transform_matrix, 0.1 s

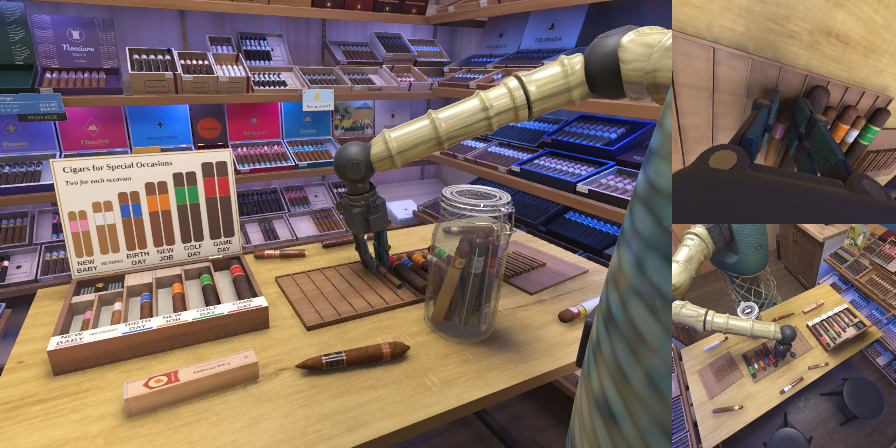R 724 -388 785, -8 -24 -97, -28 -93 25, 22. Base. Camera 156 228 1189, 70 -62 -36, -66 -76 1
matrix: 0.956 -0.283 -0.076 0.724 -0.293 -0.926 -0.236 -0.388 -0.003 0.247 -0.969 0.785; gripper: 0.022
base: 0.000 0.000 0.000

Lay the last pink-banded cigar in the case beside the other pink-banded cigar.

matrix: 0.959 -0.278 -0.060 0.724 -0.285 -0.936 -0.205 -0.387 0.001 0.214 -0.977 0.784; gripper: 0.020
